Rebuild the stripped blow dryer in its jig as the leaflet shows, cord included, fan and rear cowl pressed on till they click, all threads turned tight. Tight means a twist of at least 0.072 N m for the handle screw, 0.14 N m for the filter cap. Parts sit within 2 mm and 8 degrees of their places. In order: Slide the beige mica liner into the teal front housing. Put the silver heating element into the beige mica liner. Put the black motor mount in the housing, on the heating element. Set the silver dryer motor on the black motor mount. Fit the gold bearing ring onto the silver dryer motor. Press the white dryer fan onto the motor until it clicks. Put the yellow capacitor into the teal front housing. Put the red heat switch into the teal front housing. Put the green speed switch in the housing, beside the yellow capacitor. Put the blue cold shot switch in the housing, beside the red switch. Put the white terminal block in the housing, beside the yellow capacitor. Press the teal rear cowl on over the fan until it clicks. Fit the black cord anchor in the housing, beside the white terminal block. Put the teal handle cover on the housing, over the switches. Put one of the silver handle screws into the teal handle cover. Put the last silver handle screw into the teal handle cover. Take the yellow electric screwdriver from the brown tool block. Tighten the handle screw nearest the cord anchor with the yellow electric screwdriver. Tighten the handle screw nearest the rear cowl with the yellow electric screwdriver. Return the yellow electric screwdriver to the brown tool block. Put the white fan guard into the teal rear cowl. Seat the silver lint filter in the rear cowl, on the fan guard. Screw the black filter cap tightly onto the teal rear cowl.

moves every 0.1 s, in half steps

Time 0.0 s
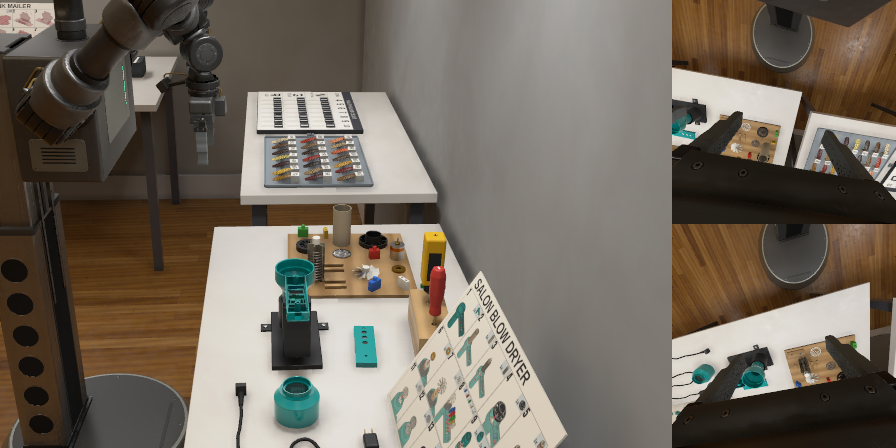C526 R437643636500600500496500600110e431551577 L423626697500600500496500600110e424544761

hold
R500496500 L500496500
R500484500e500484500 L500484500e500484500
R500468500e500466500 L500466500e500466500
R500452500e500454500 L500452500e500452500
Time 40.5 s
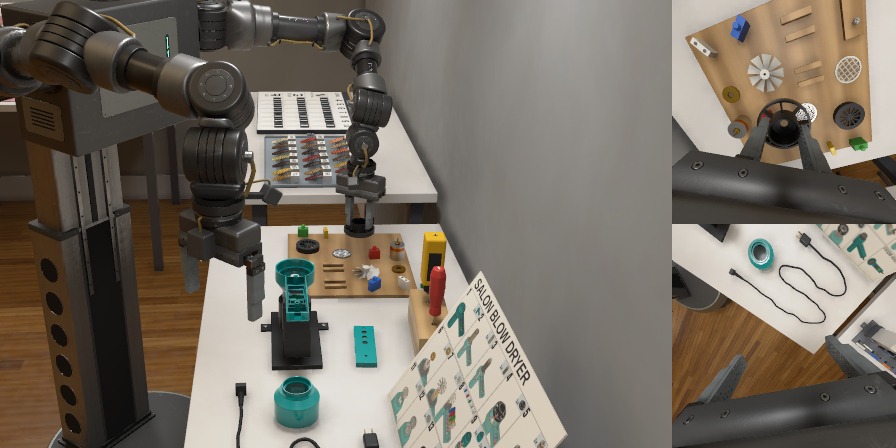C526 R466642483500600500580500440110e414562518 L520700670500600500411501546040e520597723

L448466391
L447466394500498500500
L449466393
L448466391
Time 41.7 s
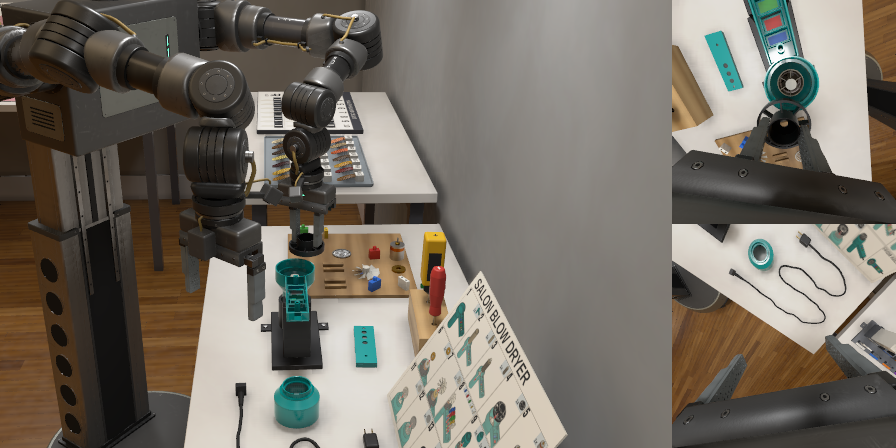C526 R466642483500600500580500440110e414562518 L490680607500600500410500544040e515586658

L461490420
L476512451
L490520478
L498514494
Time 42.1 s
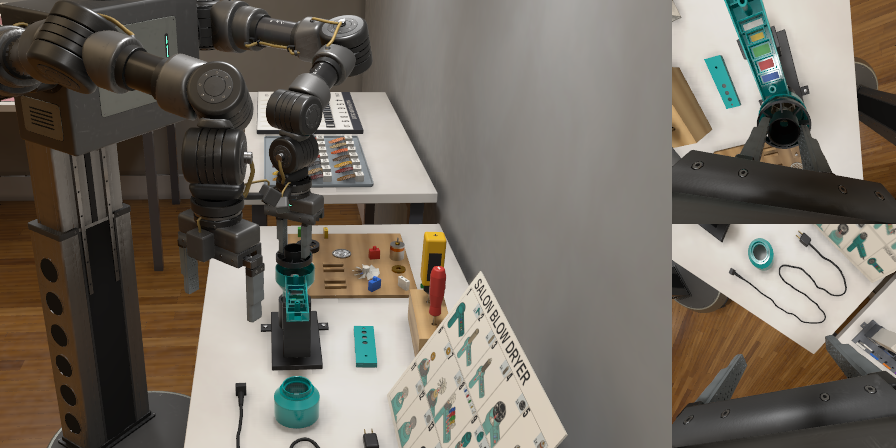C526 R466642483500600500580500440110e414561518 L485682598500600500410500543040e509587647

L503506501
L501502502
hold
hold
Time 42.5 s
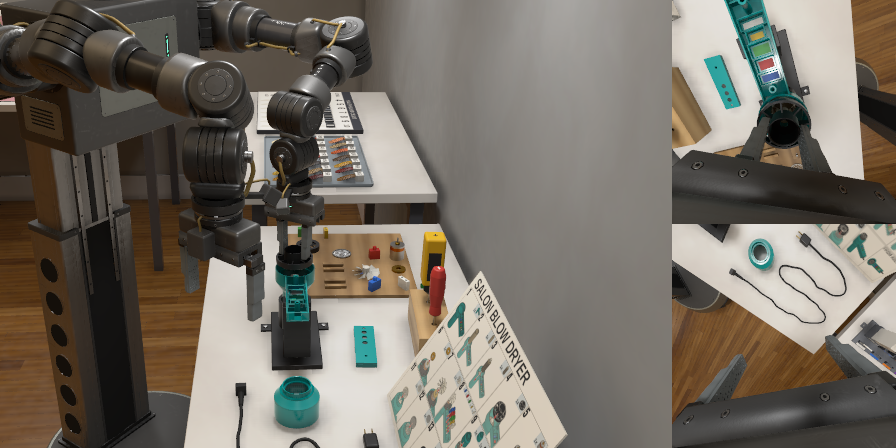C526 R466642483500600500580500440110e414561518 L485683598500600500410500543040e509587647

hold
hold
L503512501
L503522501498500501500
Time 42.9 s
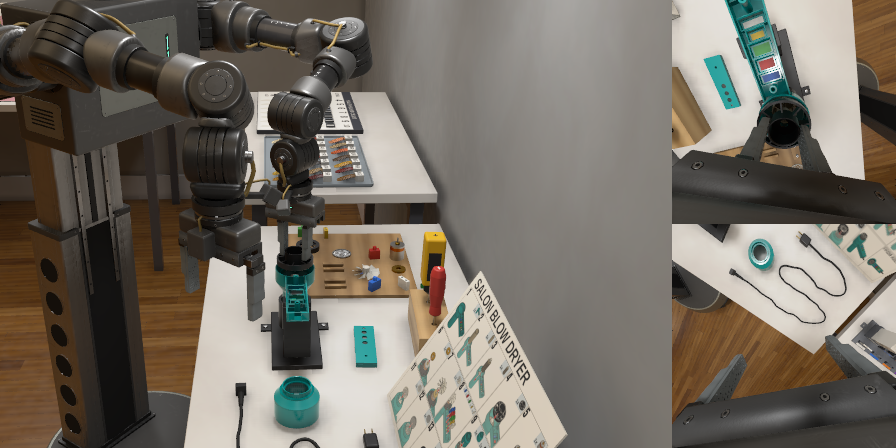C526 R466642483500600500580500440110e414561518 L486684598500600500410500543040e509588647

L501528502
L501526502
L500524500
L500522500
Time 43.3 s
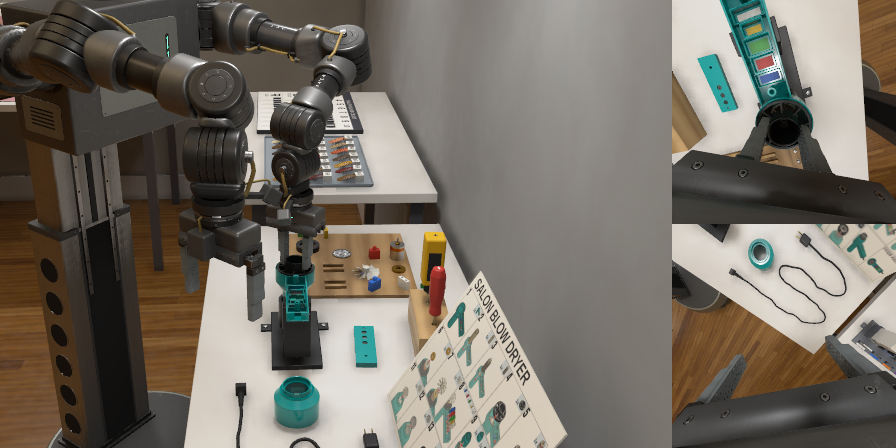C526 R466642483500600500580500440110e414561518 L486689598500600499410500543040e509592647

L500516500
L500510500
L500504500
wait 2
L500502500500500500510
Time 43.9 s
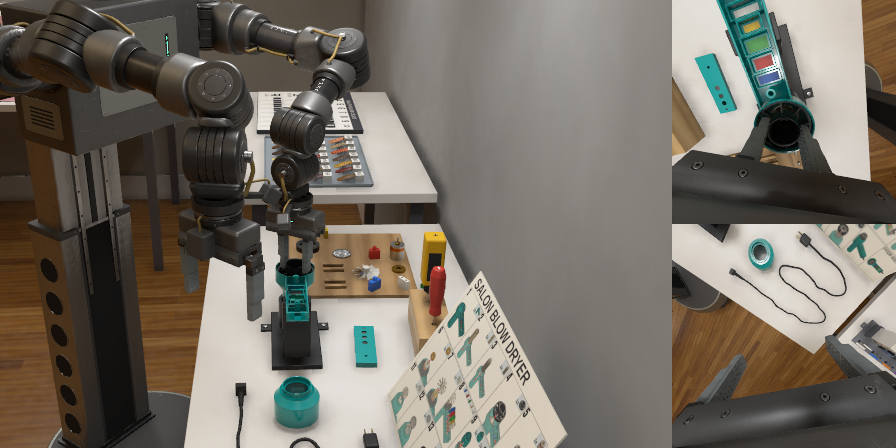C526 R466642483500600500580500440110e414561518 L486691598500600499410500543040e509593647

L500502500500500500508
hold
hold
L500486500
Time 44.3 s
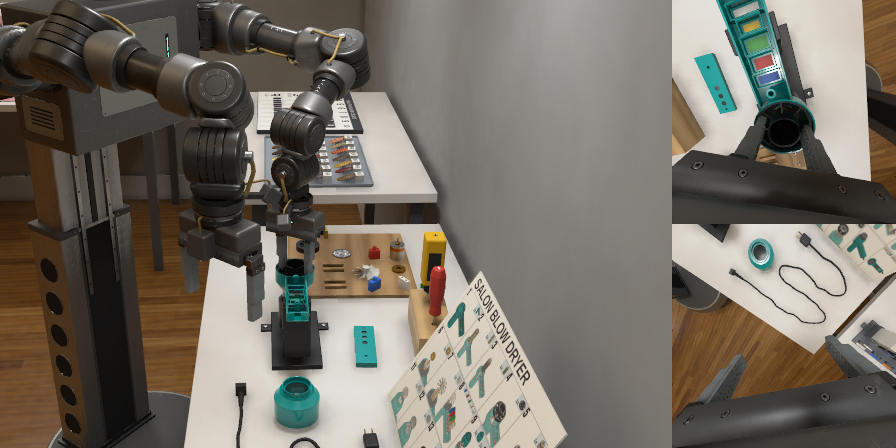C526 R466642483500600500580500440110e414561518 L486691598500600500410500543048e509593647

L501460502
L513448519500494500500
L534460547500482500500
L553484572500474500508
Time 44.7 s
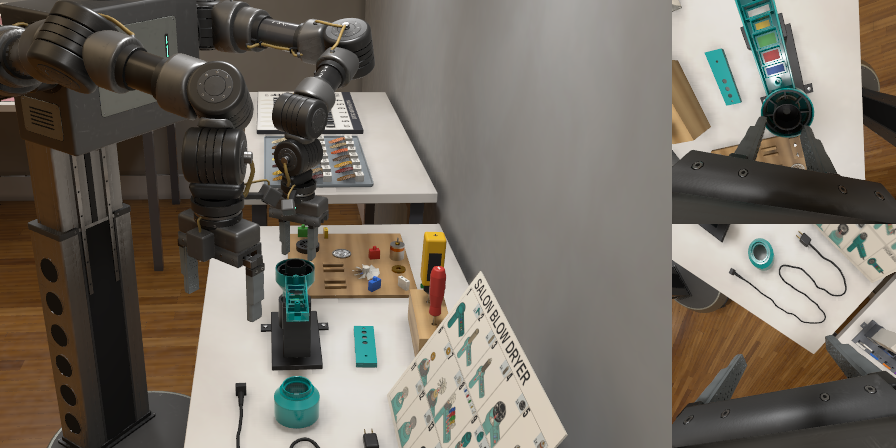C526 R466642483500600500580500440110e414561518 L488683601500600499408501539048e512588651

L564504585501470502500
L568518590501468502500
L566524591500466500500
L566524589500466500500
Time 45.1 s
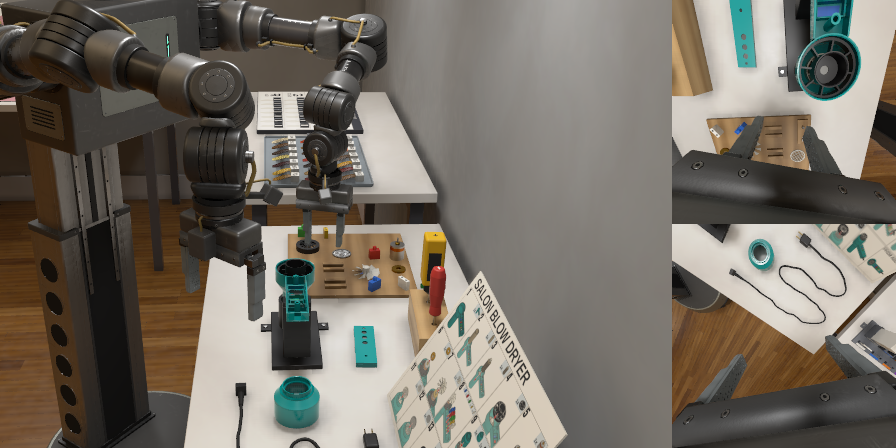C526 R466642483500600500580500440110e414561518 L501686618500600499402500518056e520590670

L566522589500468500500
L568522590500468500500e516508594
L568524588502468499500e511504590
L568522588502466499500e506506589
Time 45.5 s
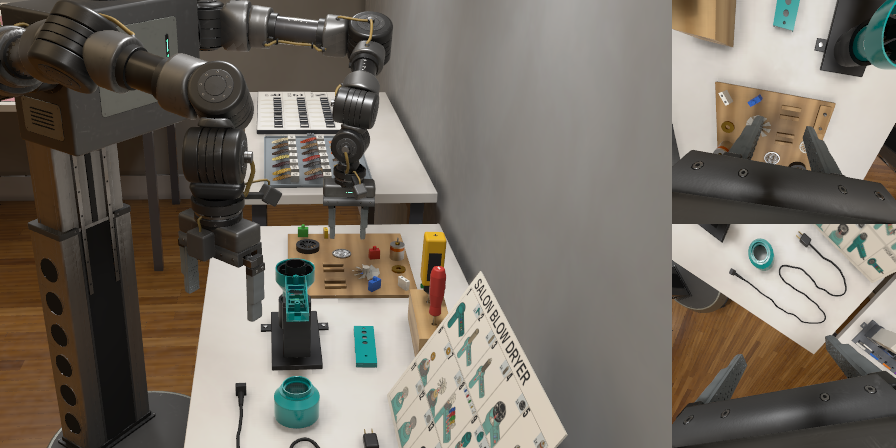C526 R466642483500600500580500440110e414562518 L515690636500600499400500496056e523592689

L566522589500466500500e502510584
L566522589500468500500
L568522588500468500500
L566524589500468500500
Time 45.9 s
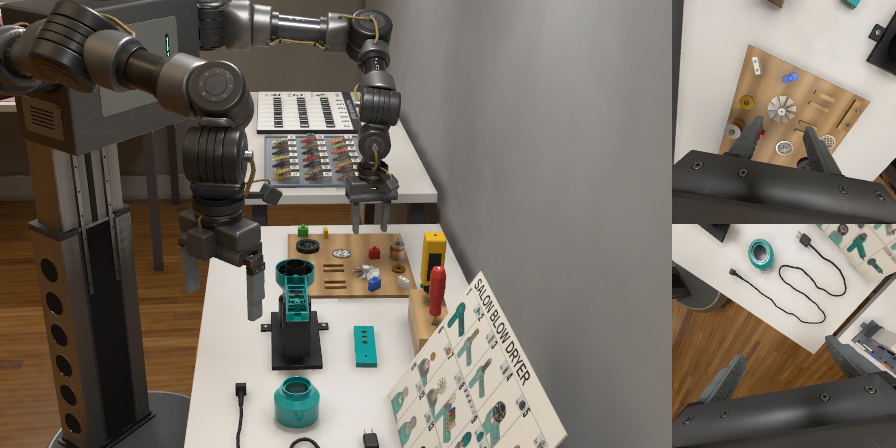C526 R466642483500600500580500440110e414561518 L528695653500600500403500474056e523594705

L568522588500466500500
L565522587500468500500
L568522588501468497500
L553528572501474497500
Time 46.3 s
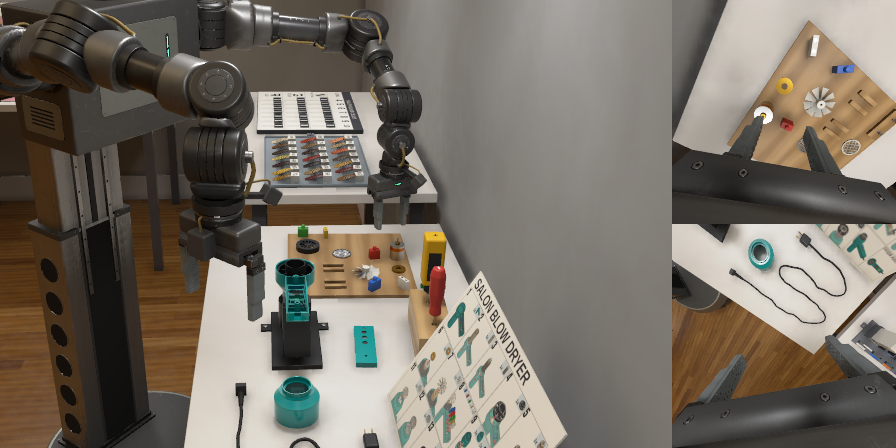C526 R466642483500600500580500440110e414561518 L541699671500600500412500453056e521596718

L533538545502484499500
L515536518500492500500
L506524504
L502510499
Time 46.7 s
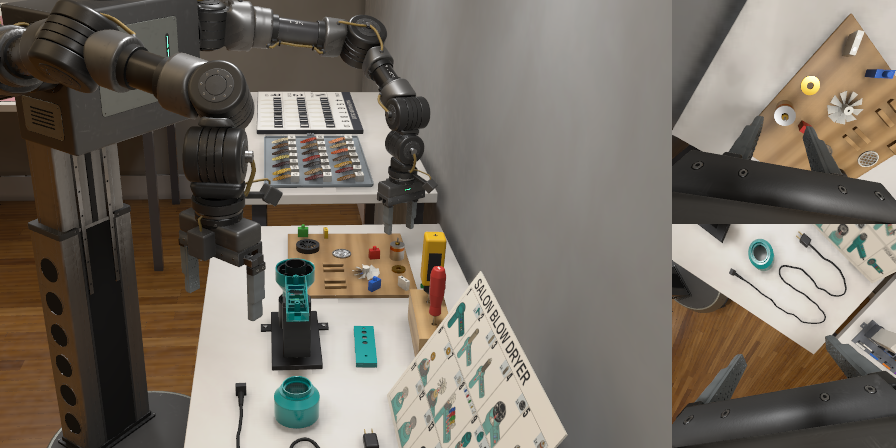C526 R466642483500600500580500440110e414561518 L546705677500600500416500446056e520600719

L497504499
hold
hold
L500500500
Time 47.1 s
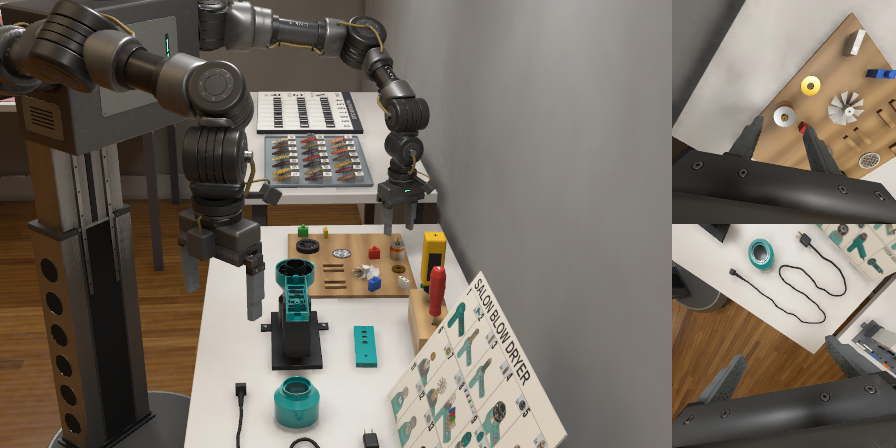C526 R466642483500600500580500440110e414561518 L545706677500600500416500446056e520600719

hold
hold
L499522498500500500493
L499544498
L498554501
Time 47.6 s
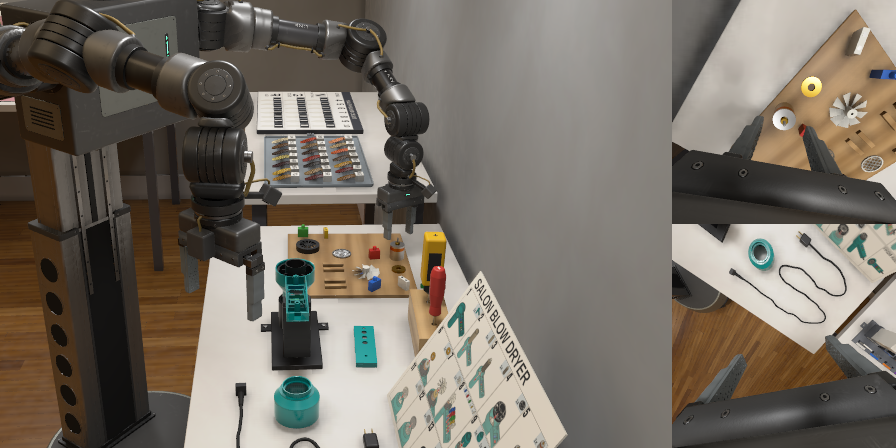C526 R466642483500600500580500440110e414561518 L545710676500600500416500446055e520603718

L500550500
L500532500500500500497
L499516498
hold
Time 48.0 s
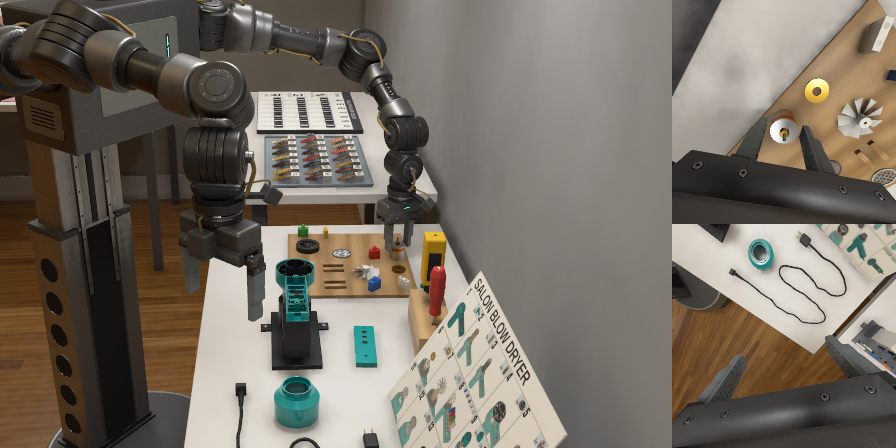C526 R466642483500600500580500440110e414561518 L545717676500600500416500446046e520607715

hold
L500500500500500500493
hold
L500500500500500500493
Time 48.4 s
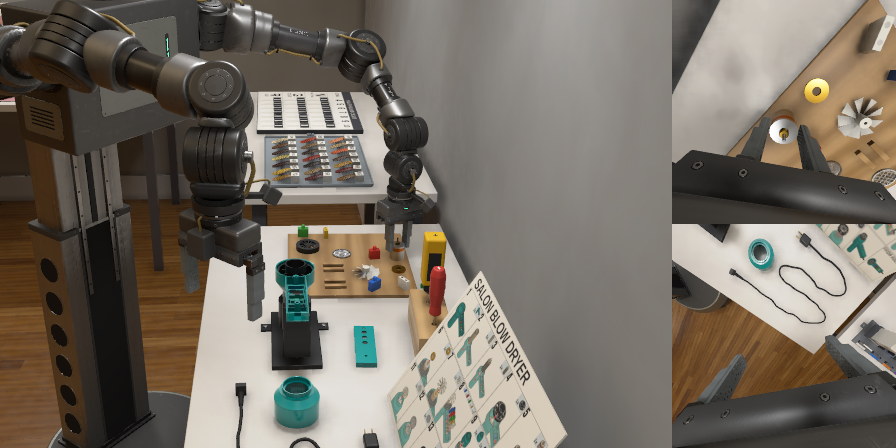C526 R466642483500600500580500440110e414561518 L545717676500600500416500446039e520607715

hold
L500500500500500500493
hold
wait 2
L492480490e504482501
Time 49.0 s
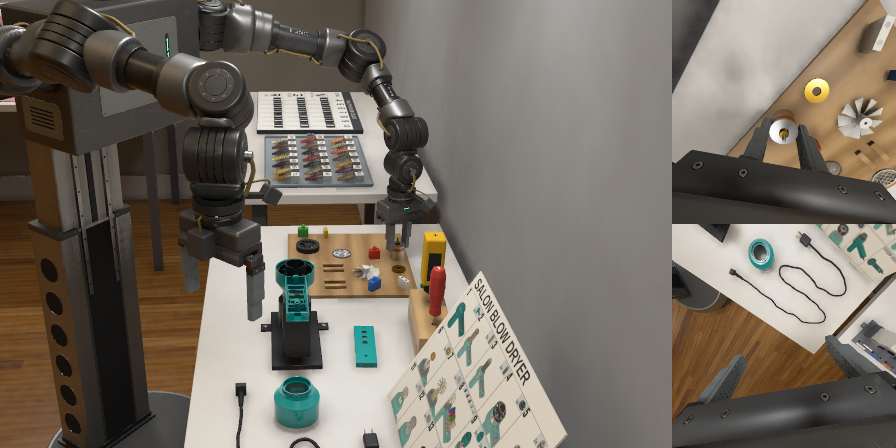C526 R466642483500600500580500440110e414561518 L545717676500600500416500446035e520607715

L481462475
L463450450
L445450430
L436450417
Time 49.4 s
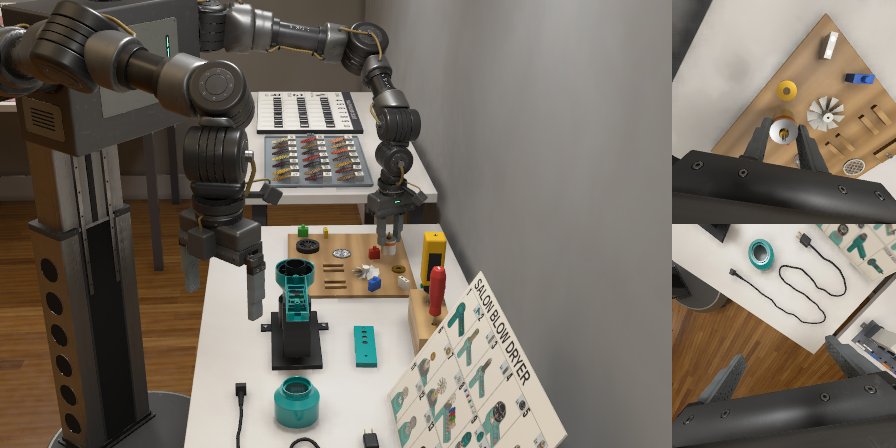C526 R466642483500600500580500440110e414562518 L537708666500600500416500446035e521603713

L436454415
L436456417500498500500
L436456417e508482438
L436454417e506478434
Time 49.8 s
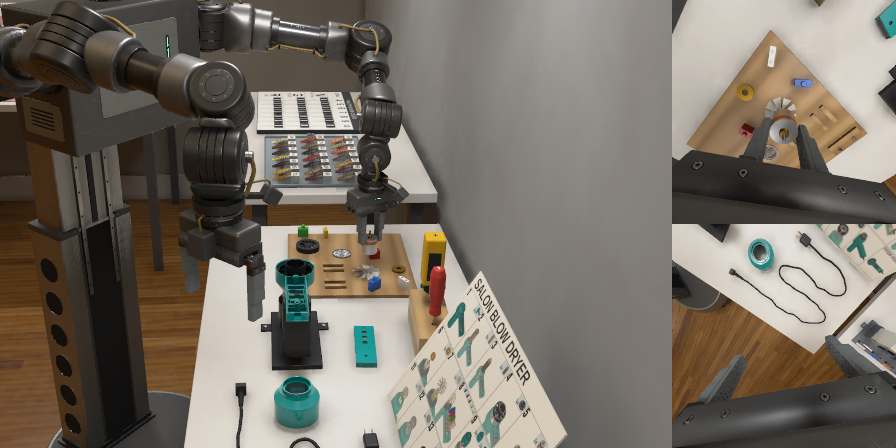C526 R466642483500600500580500440110e414562518 L525699649500600500416500445035e523600703

L436454417e504480427
L436456417e500482423
L436456417
L436454417500498500500
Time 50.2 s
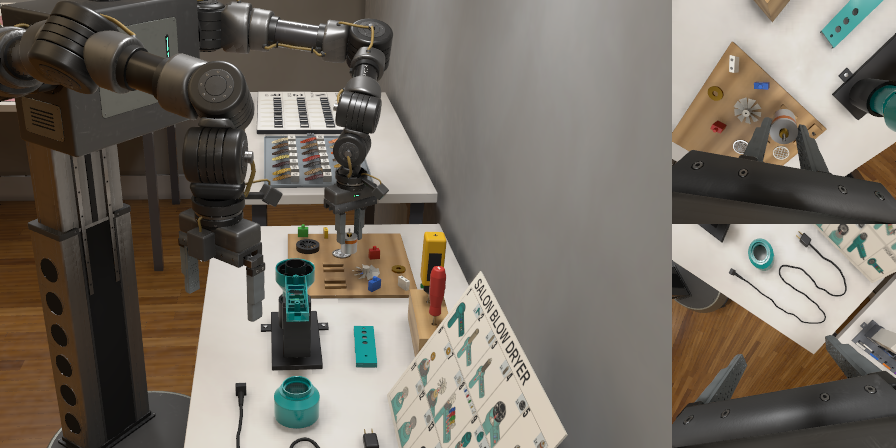C526 R466642483500600500580500440110e414562518 L512691633500600500416500445035e523596688

L436454417
L436454417e483456404
Re500498500 L434454415501500502500e478452402
L436454417e473456406
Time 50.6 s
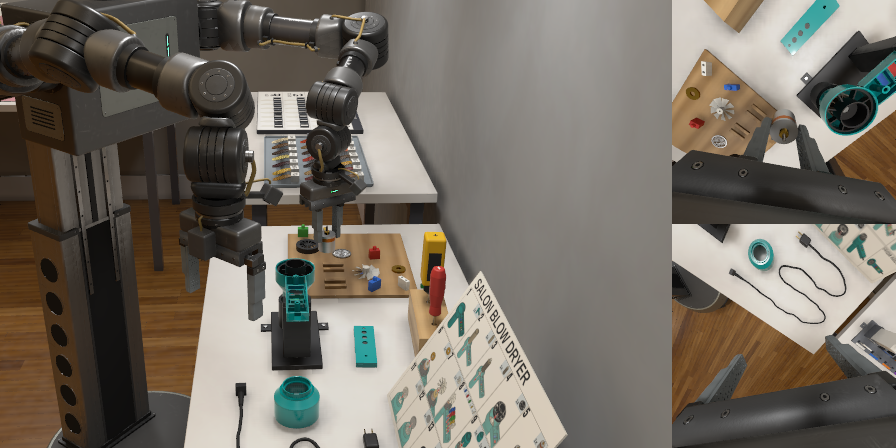C526 R466642483500600500580500440110e414561518 L500682616500600500417500444035e520589670

L437456418e465456408
L439454418500498500500e459454408
L440460422e457462415
L454484442
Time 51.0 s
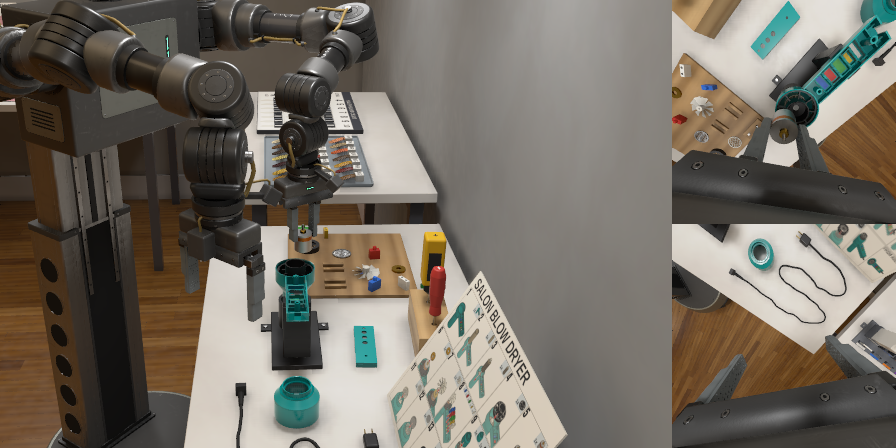C526 R466642483500600500580500440110e414562518 L488674601500600501417500444035e512581652

L472508463498500501500
L489518487
L499512496
L503506501
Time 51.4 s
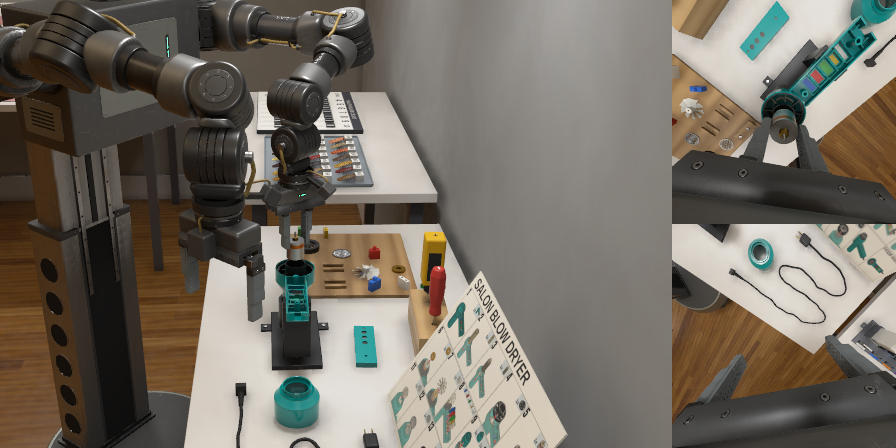C526 R466642483500600500580500440110e414562518 L486677598500600500417500444035e510583648

hold
L498500501
hold
hold
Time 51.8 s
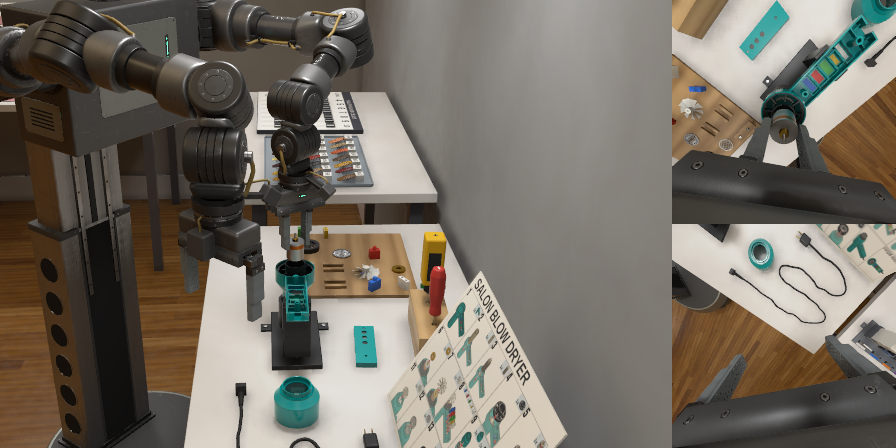C526 R466642483500600500580500440110e414562518 L486677598500600500417500444035e510583648

hold
L499510503
L499520503502500499500
L498524501
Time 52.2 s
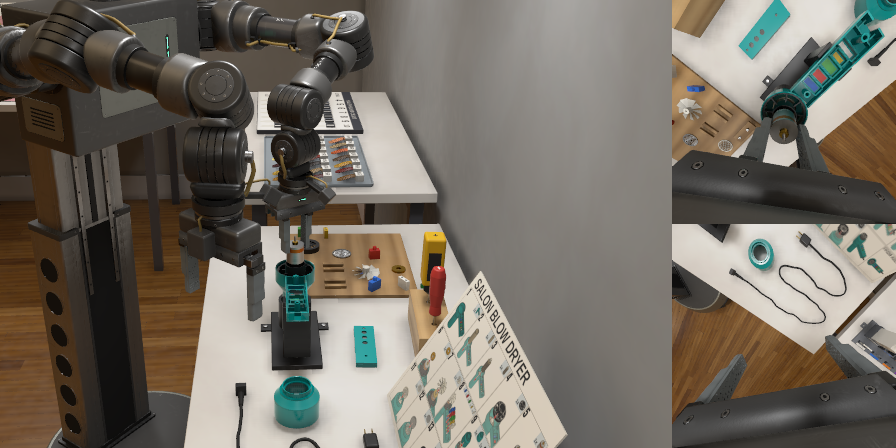C526 R466642483500600500580500440110e414562518 L486680598500600501417500444035e510584647

L500522500
L500520500
L500520500
L500520500
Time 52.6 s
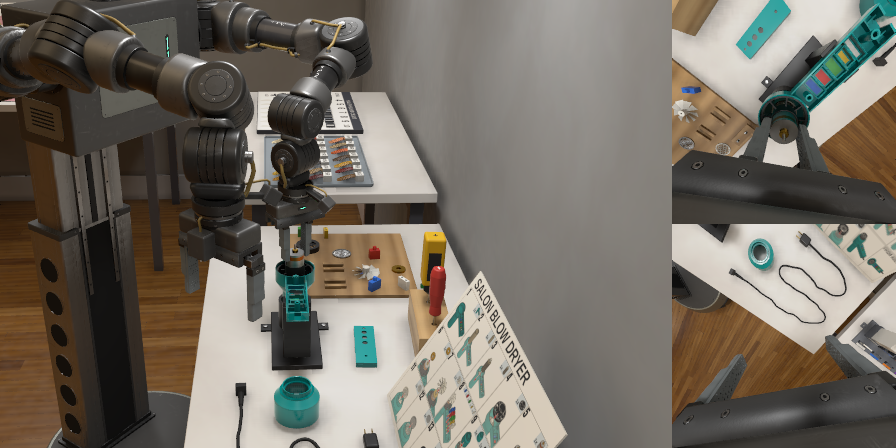C526 R466642483500600500580500440110e414562518 L486684598500600501417500444035e509588646

L498520501
L498514501
L500508500
L500504500
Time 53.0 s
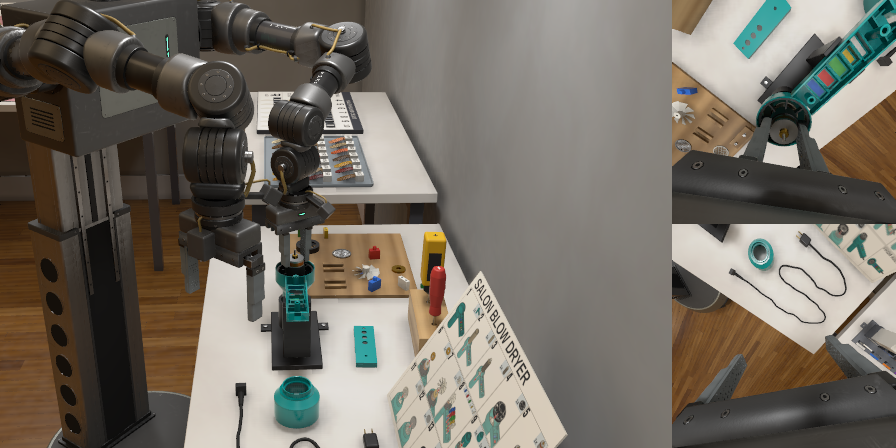C526 R466642483500600500580500440110e414562518 L486687598500600501417500444035e509590646

hold
hold
L500502500500500500511
hold
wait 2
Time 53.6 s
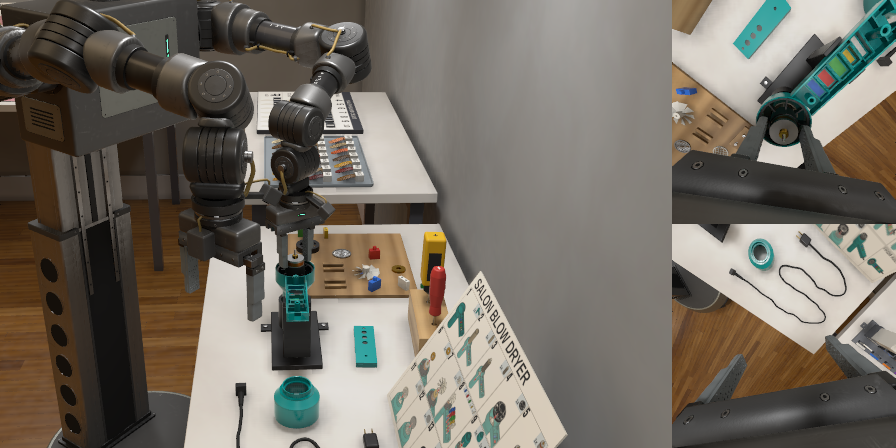C526 R466642483500600500580500440110e414562518 L486687598500600500417500444046e509590646

hold
hold
L499482503
L498454501
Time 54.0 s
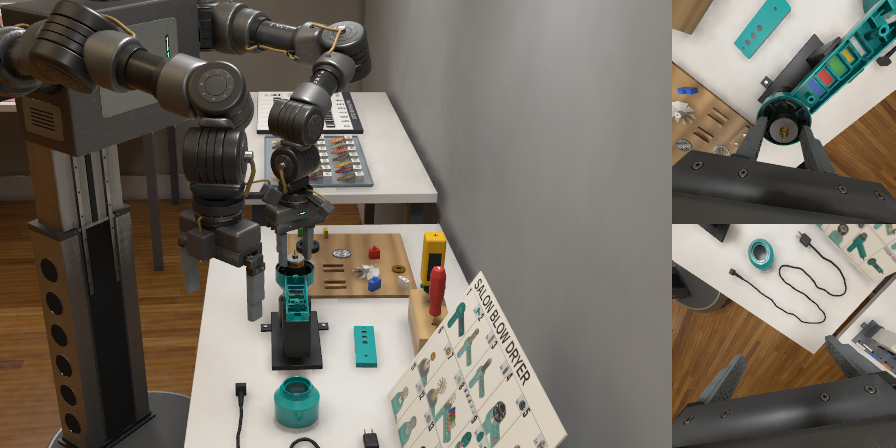C526 R466642483500600500580500440110e414562518 L486685598500600501417500444046e509590646

L514446514
L540464541500496500500
L563494569501494502503
L578516583500492500500
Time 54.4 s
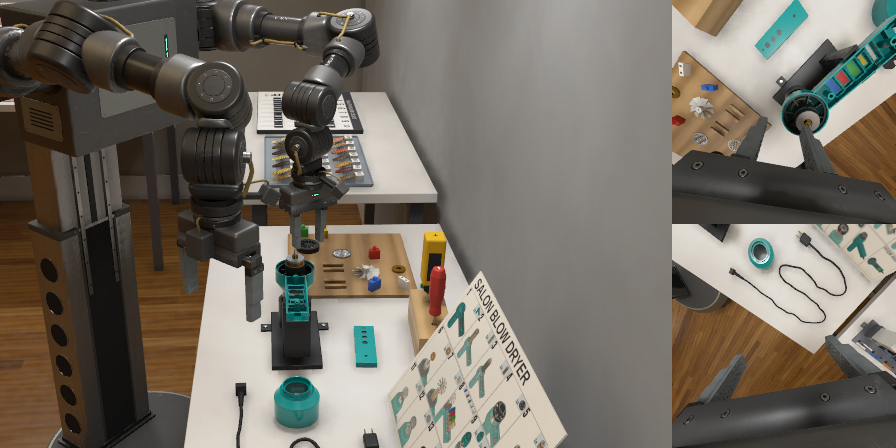C526 R466642483500600500580500440110e414562518 L494680606500600500419500442046e514585655

L581528586500494500500e541506591
L581532586500494500500e535508592
L579532584500494500500e530512591
L579532584500492500500e525516589
